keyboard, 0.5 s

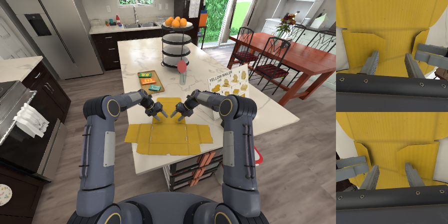R 54 643 567, -55 84 1, 84 55 -1, 54. L -39 642 568, 55 83 -1, 83 -55 -1, 54. Base. Head 0 46. Camera 683, 0 72 70, 100 0 0

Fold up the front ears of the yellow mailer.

R> d49 r64 s21 l19 L> a49 r64 s19 j20
